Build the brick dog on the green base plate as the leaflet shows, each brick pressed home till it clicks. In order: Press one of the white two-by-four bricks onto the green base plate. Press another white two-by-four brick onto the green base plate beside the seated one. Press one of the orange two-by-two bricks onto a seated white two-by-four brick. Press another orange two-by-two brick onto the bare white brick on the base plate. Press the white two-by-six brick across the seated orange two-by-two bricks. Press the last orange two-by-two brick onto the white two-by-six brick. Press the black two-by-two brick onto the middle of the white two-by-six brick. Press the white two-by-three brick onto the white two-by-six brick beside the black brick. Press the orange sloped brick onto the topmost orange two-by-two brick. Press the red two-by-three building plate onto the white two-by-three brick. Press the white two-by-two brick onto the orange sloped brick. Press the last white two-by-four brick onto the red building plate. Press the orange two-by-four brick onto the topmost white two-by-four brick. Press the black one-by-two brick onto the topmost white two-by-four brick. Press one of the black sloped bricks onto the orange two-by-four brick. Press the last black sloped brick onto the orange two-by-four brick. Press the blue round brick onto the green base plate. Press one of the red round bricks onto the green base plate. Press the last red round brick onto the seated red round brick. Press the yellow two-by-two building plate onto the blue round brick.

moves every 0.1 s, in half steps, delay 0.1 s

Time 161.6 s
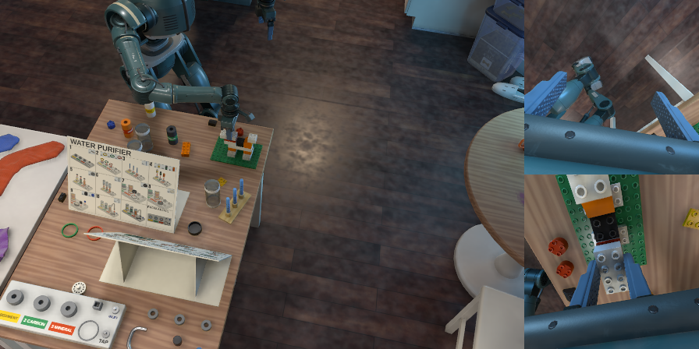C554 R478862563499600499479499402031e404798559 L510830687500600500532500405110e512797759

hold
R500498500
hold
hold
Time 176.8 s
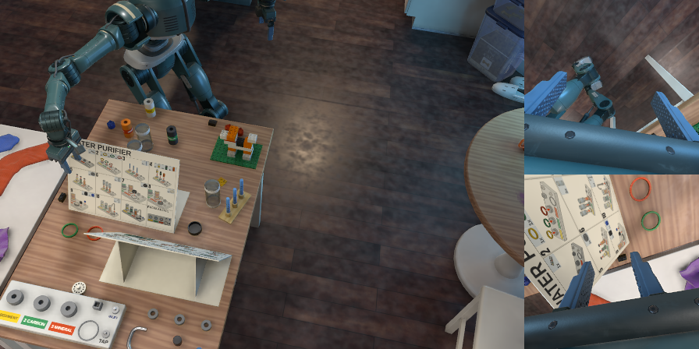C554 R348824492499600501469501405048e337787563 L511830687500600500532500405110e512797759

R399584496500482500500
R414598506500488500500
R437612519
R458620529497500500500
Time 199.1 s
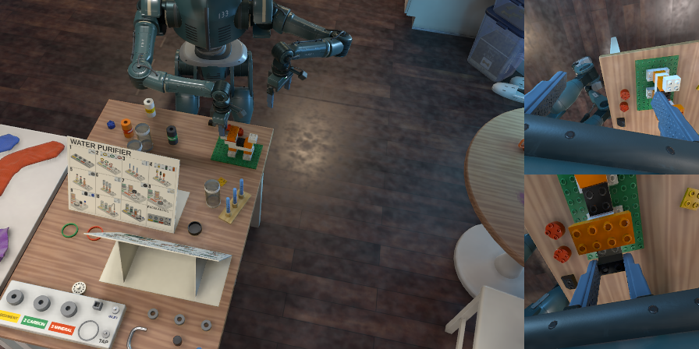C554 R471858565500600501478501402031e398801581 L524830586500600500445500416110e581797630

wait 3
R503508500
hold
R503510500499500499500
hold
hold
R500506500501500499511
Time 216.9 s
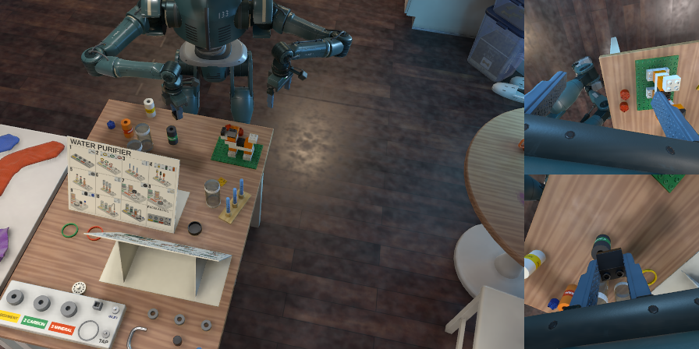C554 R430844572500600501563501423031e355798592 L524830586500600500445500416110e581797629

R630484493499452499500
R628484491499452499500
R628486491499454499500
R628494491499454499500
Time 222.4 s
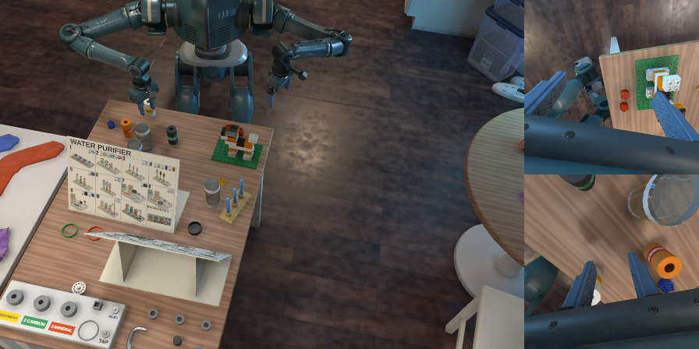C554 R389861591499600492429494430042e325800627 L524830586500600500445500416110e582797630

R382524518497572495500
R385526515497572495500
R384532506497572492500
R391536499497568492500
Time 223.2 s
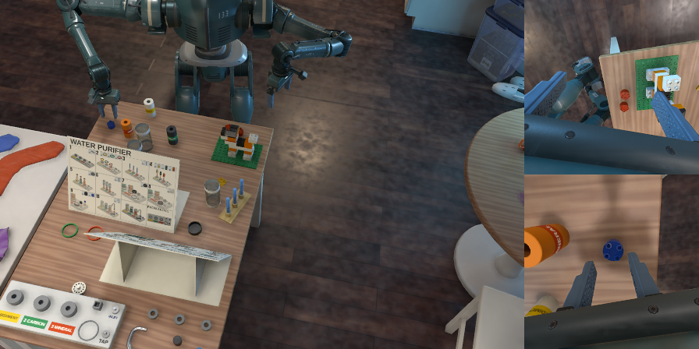C554 R350875594499599488400500506042e319786659 L524830586500600500446500416110e581797630

hold
hold
R501518499500500500506
R503538497
R501548496
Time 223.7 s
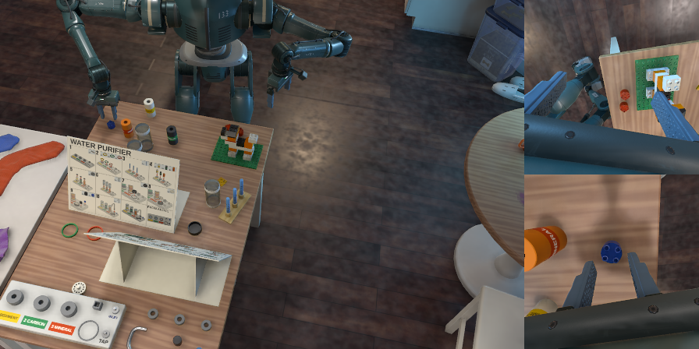C554 R350876594499599488400500507044e318787658 L524830586500600500445500416110e581797630

R500544494
R500528497
hold
hold
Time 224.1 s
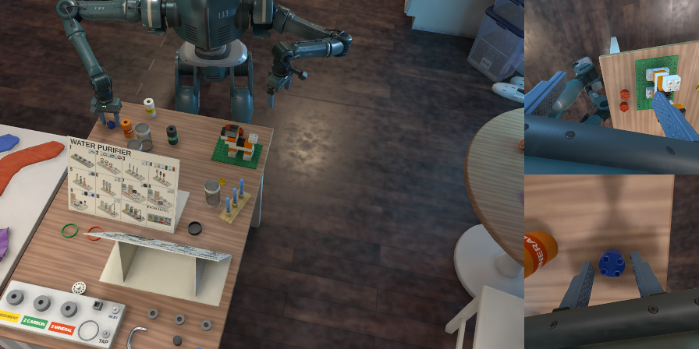C554 R350885593499599488400500507048e319790654 L524830586500600500445500416110e581797630

hold
R500500500
R500500500500500500460
R500500500500500500460
R500500500500500500460
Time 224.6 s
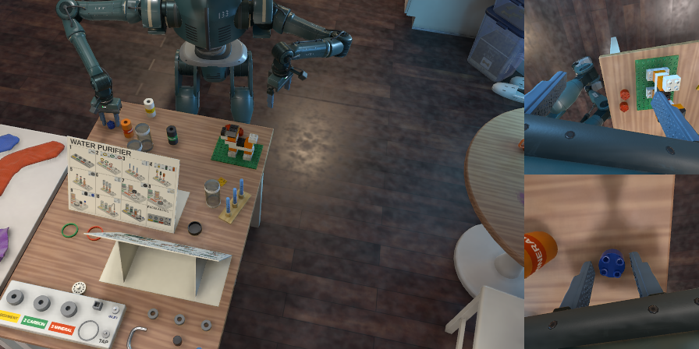C554 R350885593499599488400500507042e319790654 L524830586500600500445500416110e581797630

R500500500500500500467
hold
hold
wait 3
R500476500
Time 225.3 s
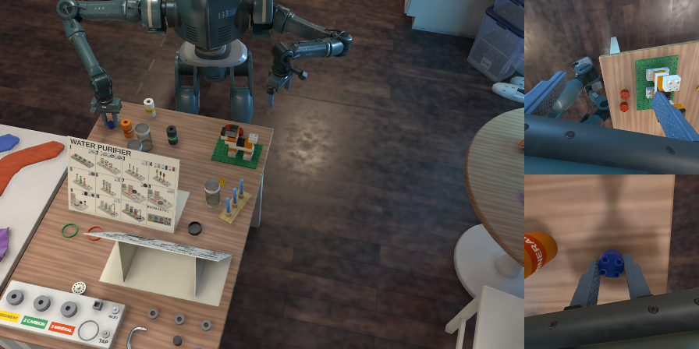C554 R350885593499599488400500507030e319790654 L524830586500600500445500416110e581797630

R503450500
R516418503
R534402507500498500500e499486531
R563402511500494500500
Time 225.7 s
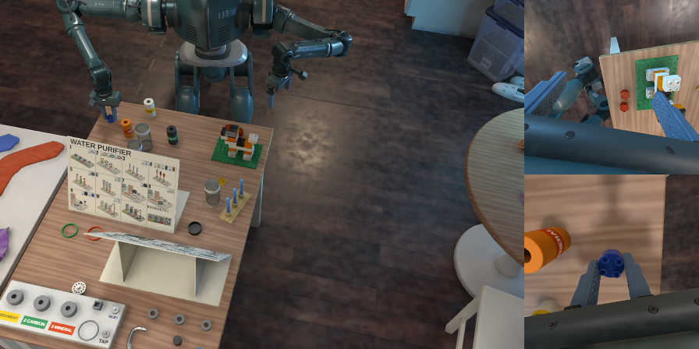C554 R352873593499599488400500507030e318787658 L524830586500600500446500416110e581797630

R588414509500492500500
R603434490503492500500
R610450467503490500500
R618472461501490499500
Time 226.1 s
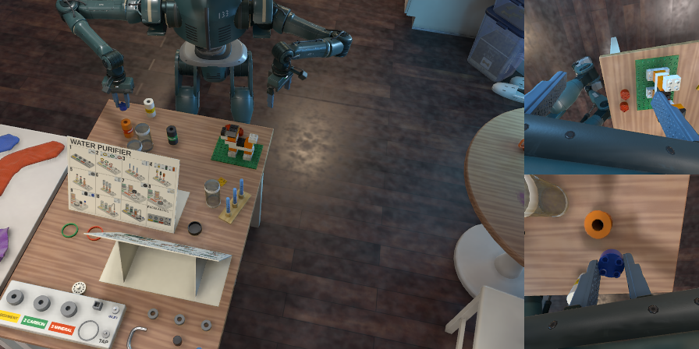C554 R370856593499599488400499501030e318789655 L524830587500600500446500416110e581797629

R623490470500492500500
R628504486500492500500e553546362
R630514498500492500500e568542367
R627522509500492500500
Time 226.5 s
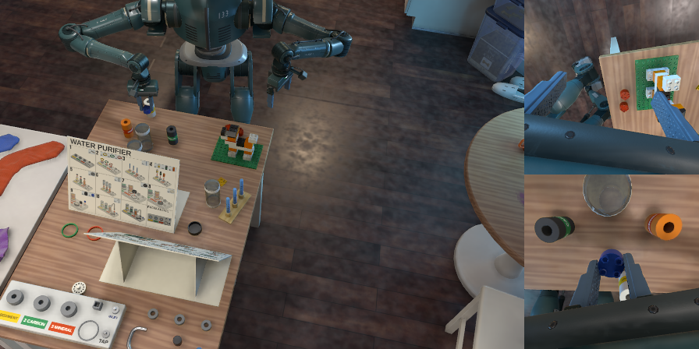C554 R396854587500599488400499495030e326799626 L524830586500600500445500416110e581797629

R625528513500492500500
R623530500499492499500
R625530483499492499500
R625532475500492500500
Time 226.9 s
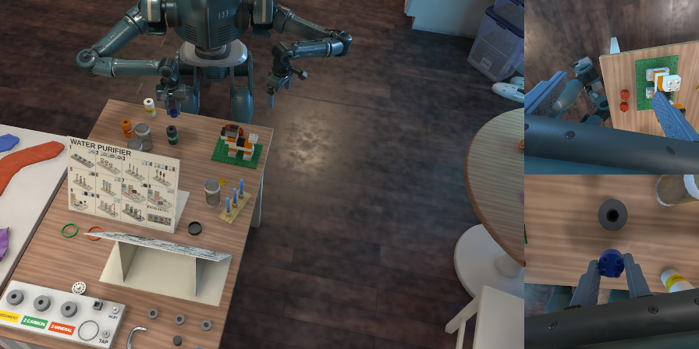C554 R419859588500599488400499490030e345809603 L524830586500600500445500416110e581797630

R623534473500492500500e618528440
R623536473499494499500e618522452
R620538473499496499500
R616544478500496497500
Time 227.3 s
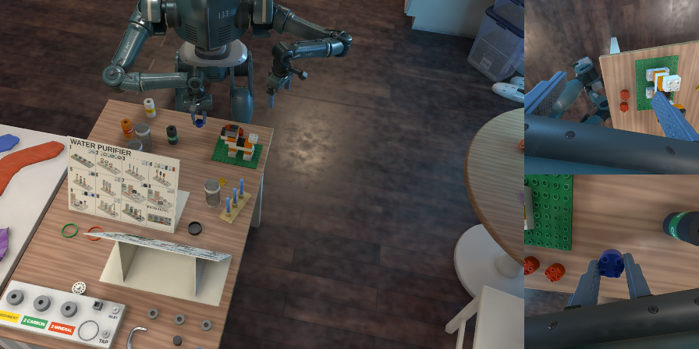C554 R448867582501599488401499485030e370816589 L524830586500600500445500416110e581797629

R607550480500496497500
R574552486
R539550492499498499500
R512532495
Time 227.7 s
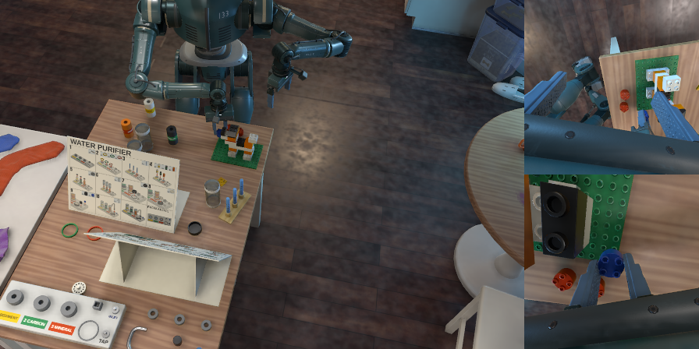C554 R467878578501599489401499483030e391821586 L524830586500600500445500416110e581797629

hold
hold
R500500500
hold
R499504501
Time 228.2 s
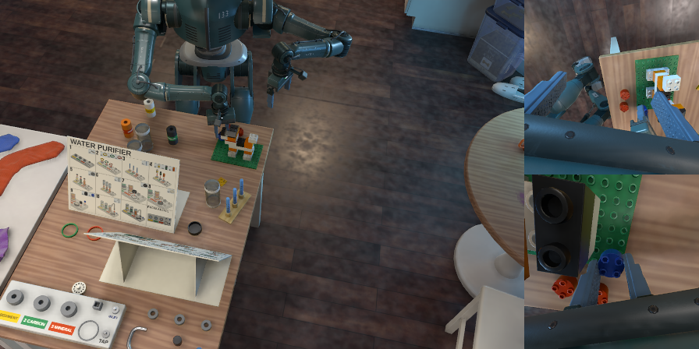C554 R468881578502599488401500483030e392823587 L524830586500600500445500416110e581797630

R497506503
R499508501
R499508499
R499508499
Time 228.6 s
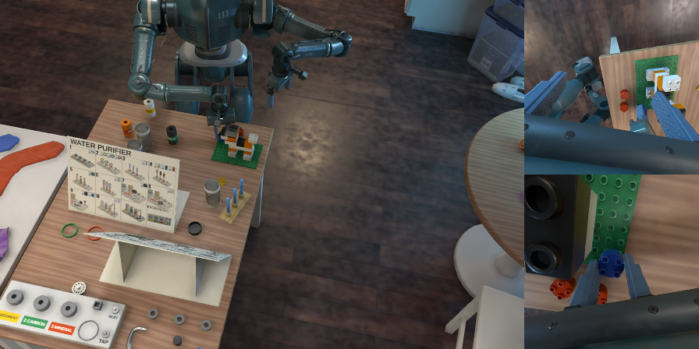C554 R468882578502599488401500483030e392823587 L524830586500600500445500416110e581797630

R500508500
R500510500
R500512500
R500516500
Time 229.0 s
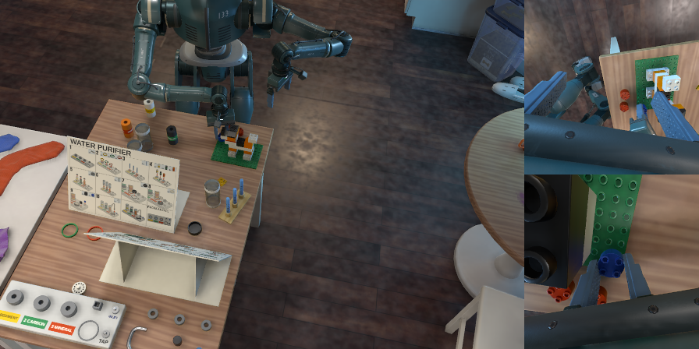C554 R468883578502599488401500483030e392824588 L524830587500600500445500416110e581797630

R500520500
hold
hold
R500508500503500500512
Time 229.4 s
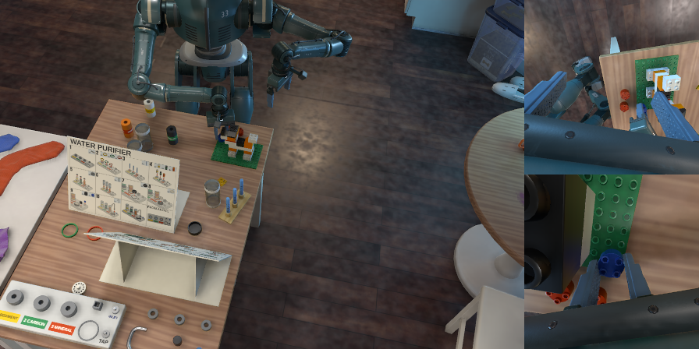C554 R468884578502599488401500483030e392824588 L524830587500600500445500416110e581797630

R500504500
R500498500
hold
hold
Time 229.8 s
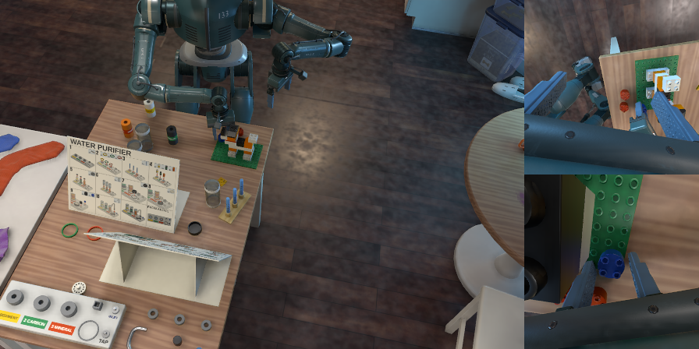C554 R468884578502599489401500483042e392824588 L524830586500600500446500416110e582797630

hold
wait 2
R500478500 L487512502500516500460
R496456499500502500500 L473526503500534500460
R472434499501508501500 L455542505500556500460
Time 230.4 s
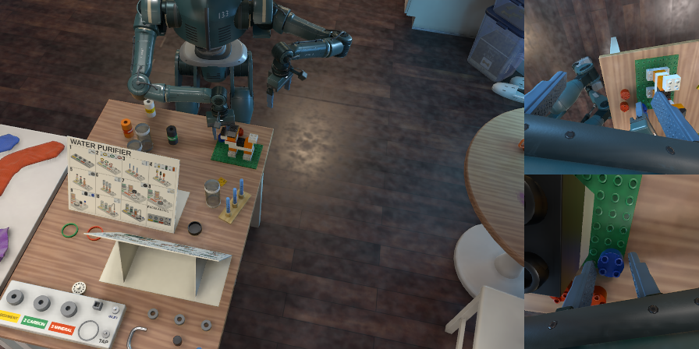C554 R468882578502599489401500483042e392824588 L523831587500600500442500418110e581798629

R443426500504516501500 L440554508500572500500
R414432501507522498500 L431562508500582500500
R395446500508528497500 L431564508500584500460
R385458499508530500500 L431562508500586500460
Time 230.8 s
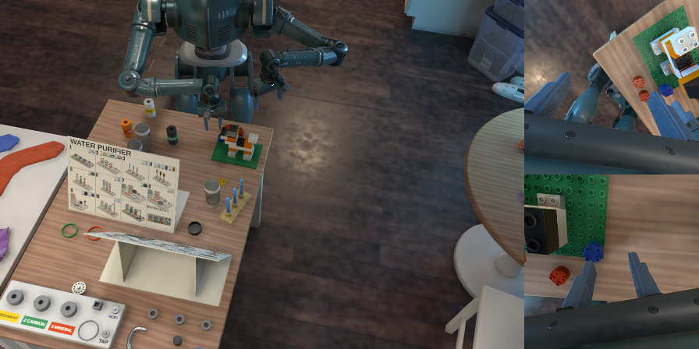C554 R460870578501600490400500491042e382818587 L514840588500600500415500448099e577804622

R382464499510532501500 L433562509500586500462
R382472499510532501500 L431564508501586501500
R390482500510530501500 L431564508501584501500
R421504499507522501500 L431562508499586501500e453528463
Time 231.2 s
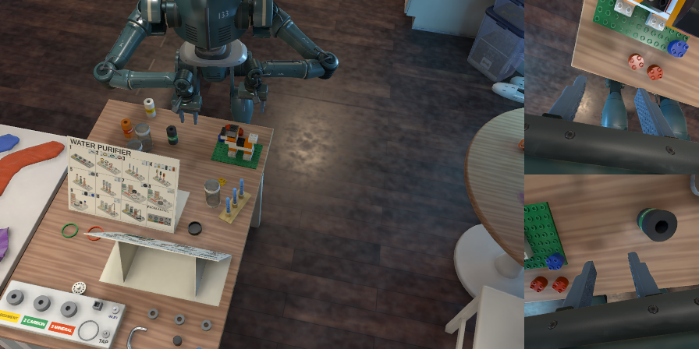C554 R433860578501600497401501515042e359814593 L498855590500600500401500516059e568812613

R455524500504512501500 L431562508499586501500
R483522501 L434562508500584500500
L437560508500580500500
L448548507500566500500
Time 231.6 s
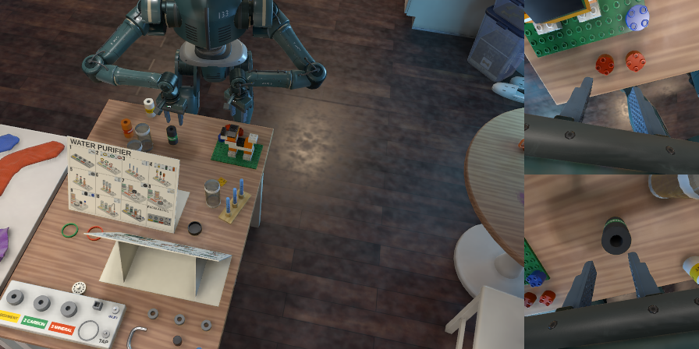C554 R421863578500600500403500526042e350814600 L483868592501600500429500570048e557819605

R500500500 L463534505500548503500
L480518501500526503500
hold
hold
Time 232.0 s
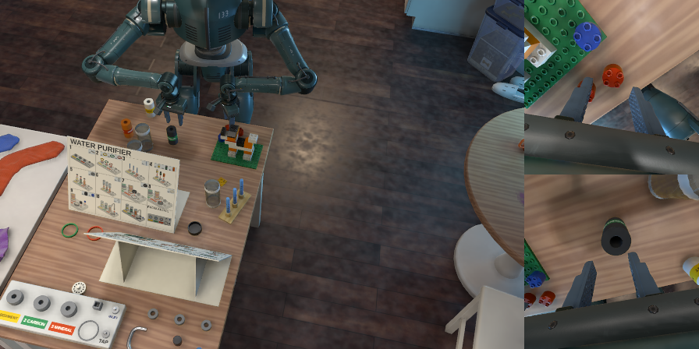C554 R421863578500600500403500526042e350814600 L475876593500600500459500591048e550822601

hold
L499518501
L497536503500500497500
L497546503
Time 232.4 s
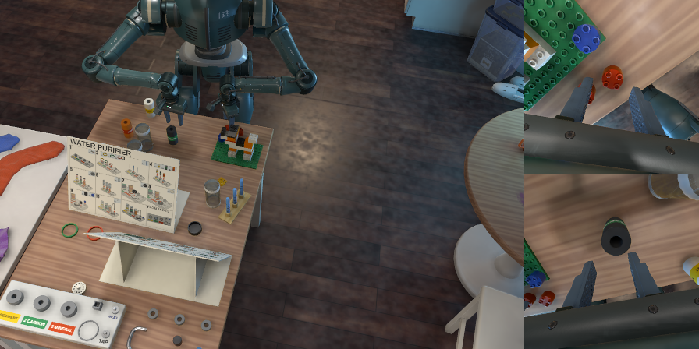C554 R421863578500600500403500526042e350814600 L475877593500600500459500591048e550822602

L499544501500500500500
L501530501
L501510499
hold
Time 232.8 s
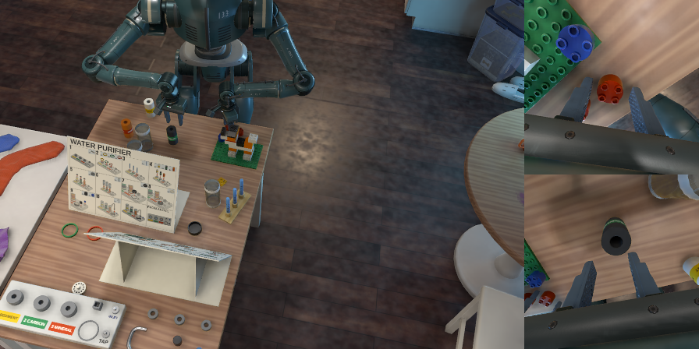C554 R421863578500600500403500526042e350814600 L474886593500600500459500591048e548826603

hold
L500500500500500500460
L500500500500500500460
L500500500500500500460
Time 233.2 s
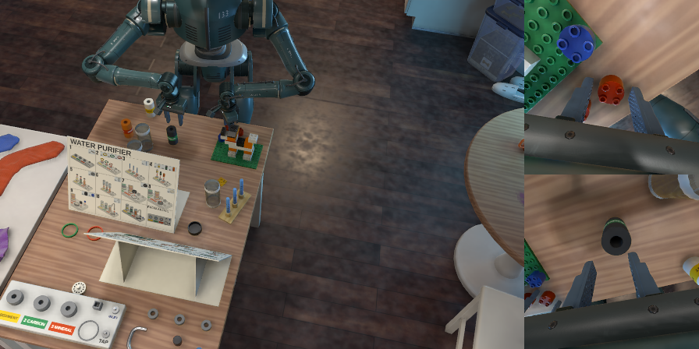C554 R421863578500600500403500526042e350814600 L474886593500600500459500591042e549826603

L500500500500500500462
hold
hold
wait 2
L500478500
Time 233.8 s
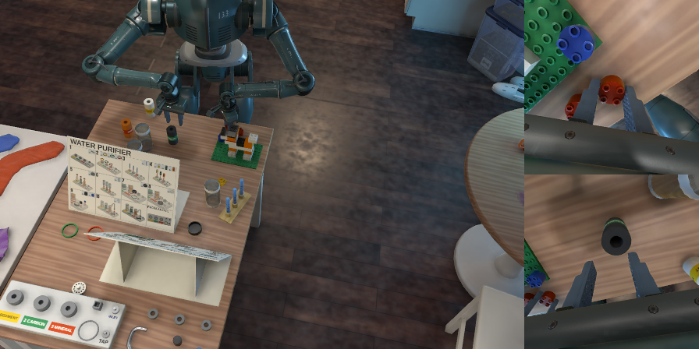C554 R421863578500600500403500526042e350814600 L474886593500600500459500591030e549826603

L504456501500498500500
L526436501500486500500
L553432504500474500500
L582448504500460500500
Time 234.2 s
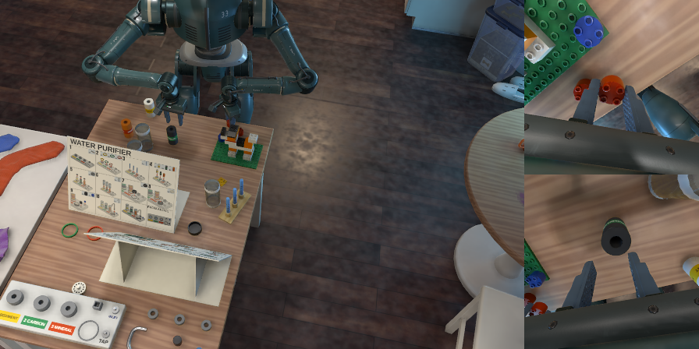C554 R421863578500600500403500526042e350814600 L478876593500600500453500588030e551822603

L600472499500448500500
L601486477500438500500
L588488453500436500500
L562492424500436500500
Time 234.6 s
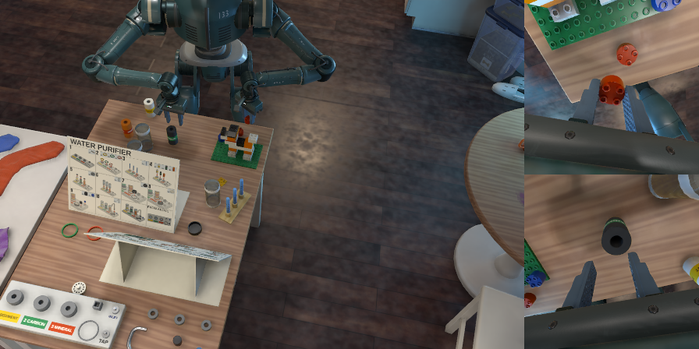C554 R421863578500600500403500526042e350814600 L495870592500600500427500568030e567815614

L541498406500440500500
L526522408499450499500
L518548422499462499500
L509562457499478499500
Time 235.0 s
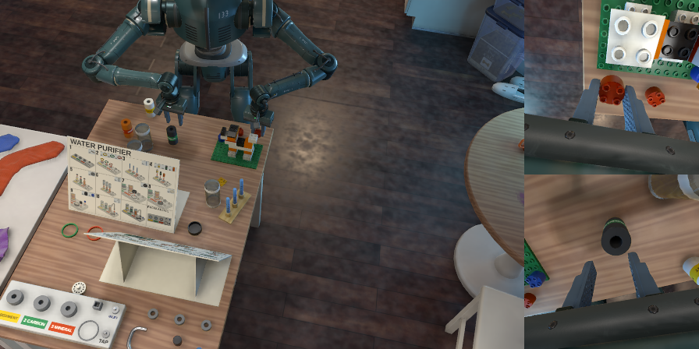C554 R421863578500600500403500526042e350814600 L506872572500600500404500529030e569814615

L503556484
L499536499
hold
L499502501
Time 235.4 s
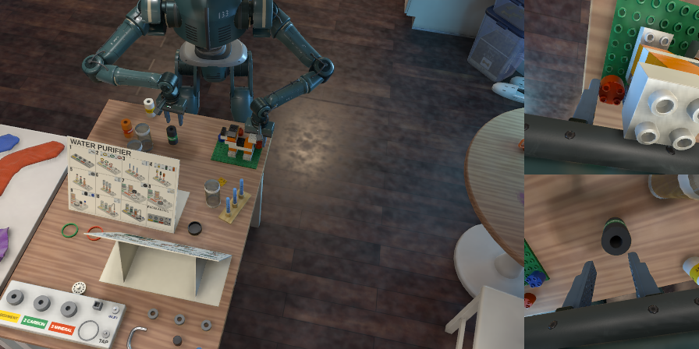C554 R421863578500600500403500526042e350814600 L507881568500600500403500522030e566818614

hold
hold
L502500504501500501500
L502502507501498501500
L500504506500498503500
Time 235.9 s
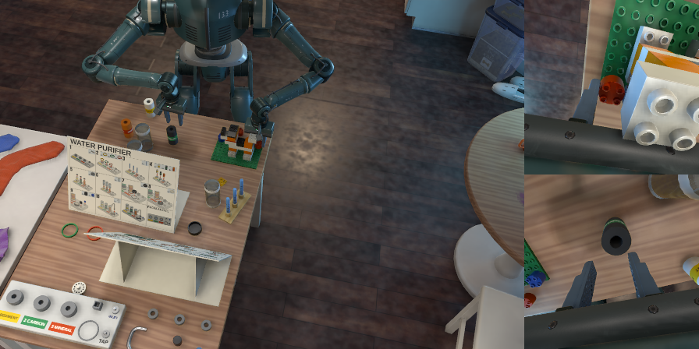C554 R421863578500600500403500526042e350814600 L507881569500600500403500523030e566818614

L500504503
L501504501
L500506500
L500508500
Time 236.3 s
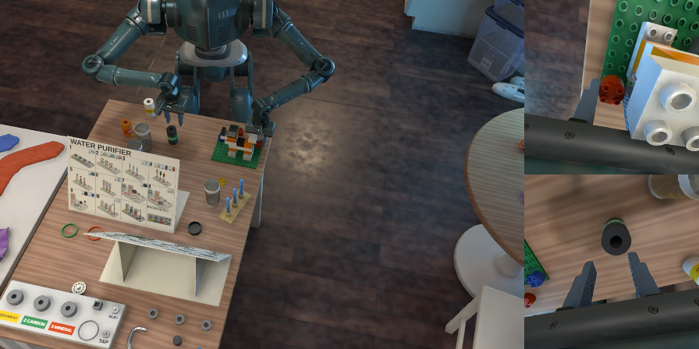C554 R421863578500600500403500526042e350814600 L507882570499600500402499522030e567818615

L500510500
L499512501
L499512501
L499516501
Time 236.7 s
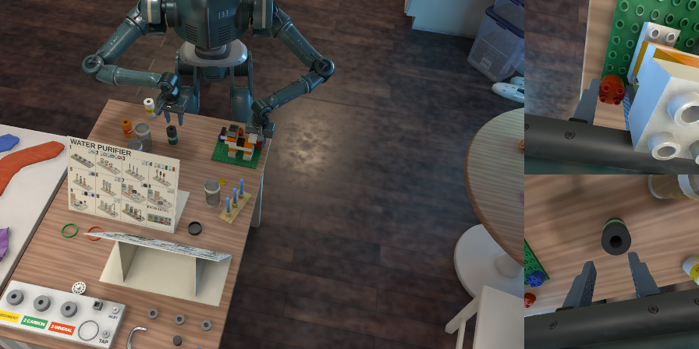C554 R421863578500600500403500526042e350814600 L507883570499600500402499522030e567819615

L499520501
hold
L499516501
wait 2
L499510501501500501512
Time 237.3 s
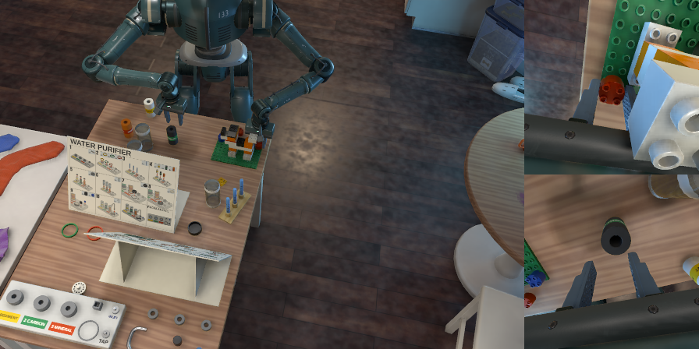C554 R421863579500600500403500526042e350814600 L507884570499600500402499522030e566819615

L499504501
L499500501
hold
R500500500
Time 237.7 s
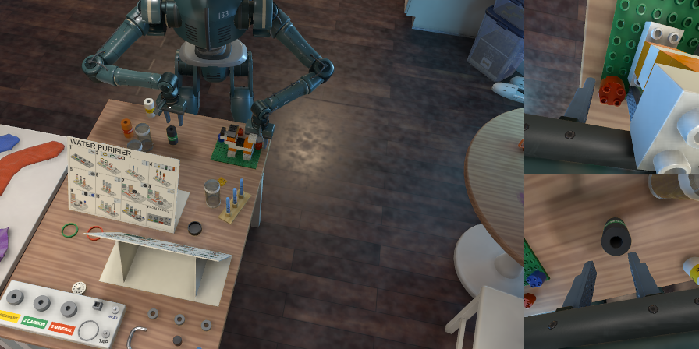C554 R421863578500600500403500526042e350814600 L507885570499600501402499522042e566819615

hold
hold
hold
L500476500500500500506
L499448501499498499500
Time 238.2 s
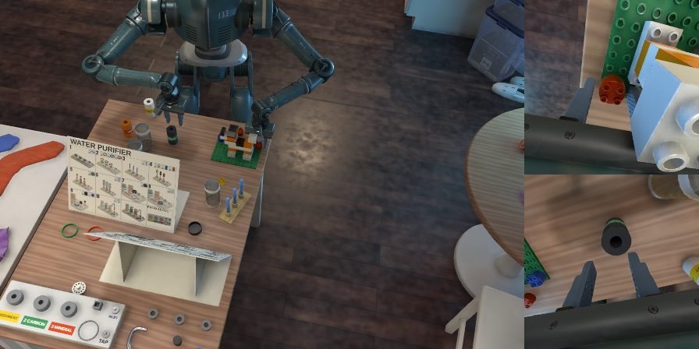C554 R421863578500600500403500526042e350814600 L507884570499600501402499522042e566819615

L487418512497486497500
L472408526497470497500
L450436547493448496500
L434480562488432495500
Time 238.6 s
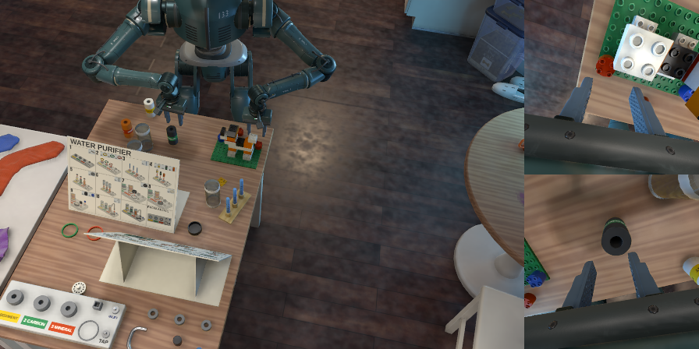C554 R421863578500600500403500526042e350814600 L503867574500600498400501506048e567815614

L425514569487424496500
L430530566489426498500
L449542548490446499500
L472544526494470500500
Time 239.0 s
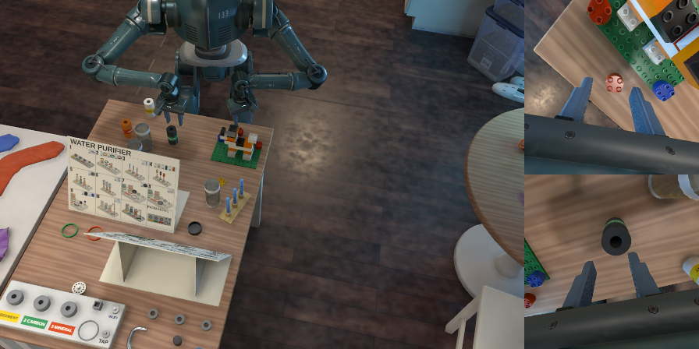C554 R421863578500600500403500526042e350814600 L488870588506599491410501457048e559822610

L489532512499486501500
hold
L500502500500500500500
hold
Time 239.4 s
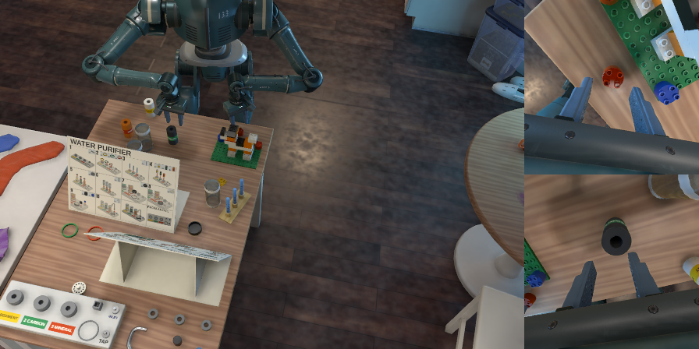C554 R421863578500600500403500526042e350814600 L486876590506599490414500448048e556827610

L501502499
L500518497
L500536494
L500546494
L503544494
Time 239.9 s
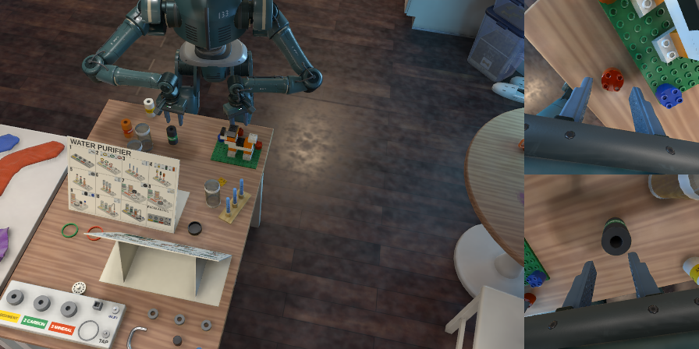C554 R421863578500600500403500526042e350814600 L486879589506599490414500449048e556829611

L503530497500502500500
hold
hold
hold
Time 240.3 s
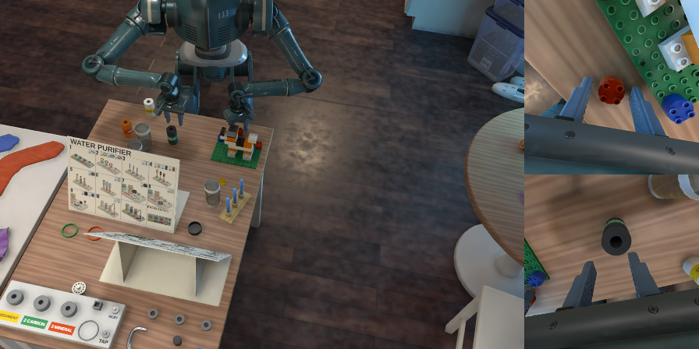C554 R421863578500600500403500526042e350814600 L486885588506599490414500449048e556830612

L500500500500500500460
L500500500500500500460
L500500500500500500460
L500500500500500500464
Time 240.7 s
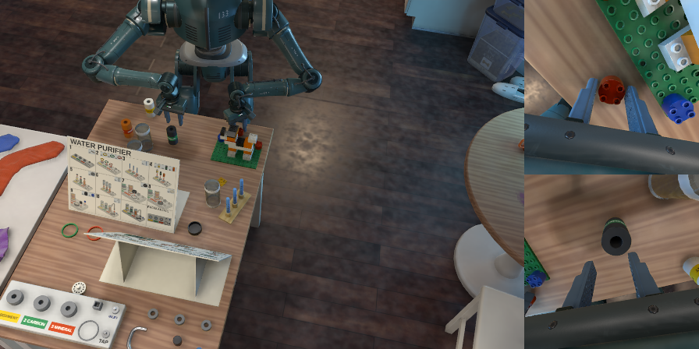C554 R421863578500600500403500526042e350814600 L486885588506599490414500449036e556830612

hold
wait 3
L500472500
L507446501500502500500
L537432506500518500500
